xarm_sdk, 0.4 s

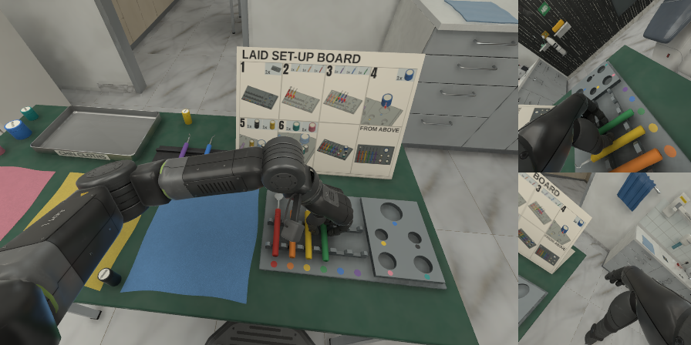R 409 -456 265, 0 0 -100, 100 0 0, 96, tips 15 -12 123, 21 106 124, 4 106 125, -13 107 122, -28 104 102. L 328 -111 28, 0 0 -100, 0 100 0, 9, tips 15 -30 124, 15 -64 126, 6 -44 69, -10 -40 62, -22 -39 56. Base. Head 6 49. Camera 92 5 516, 62 7 -78, 10 -100 -1
right.set_servo_cartesian([409.2, -456.3, 265.0, 179.9, -0.1, 90.0])
right.set_gripper_position(850)
right.move_thumb(14.9, -12.0, 123.1)
right.move_index(21.1, 105.6, 124.2)
right.move_middle(3.9, 106.3, 125.3)
right.move_ring(-12.5, 106.7, 121.6)
right.move_little(-28.2, 104.4, 102.2)
left.set_servo_cartesian([328.4, -110.6, 27.8, 179.7, 0.0, -179.8])
left.set_gripper_position(78)
left.move_thumb(15.0, -30.1, 124.5)
left.move_index(15.0, -64.0, 126.0)
left.move_middle(6.2, -44.0, 68.6)
left.move_ring(-10.0, -40.3, 61.9)
left.move_little(-22.0, -39.3, 55.6)
base.move(0.0, 0.0, 0.0)
head.move(5.6, 48.7)

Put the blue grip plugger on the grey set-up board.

right.set_servo_cartesian([409.1, -456.1, 265.1, 179.9, -0.2, 90.0])
left.set_servo_cartesian([327.6, -110.7, 31.0, 179.7, 0.0, -179.8])
left.set_gripper_position(70)
left.move_thumb(15.1, -29.7, 124.5)
left.move_index(14.8, -63.4, 125.9)
left.move_middle(6.4, -43.6, 74.0)
left.move_ring(-10.0, -40.2, 65.0)
left.move_little(-20.8, -39.3, 57.9)
base.move(-0.1, 0.1, 0.0)
head.move(5.8, 48.6)
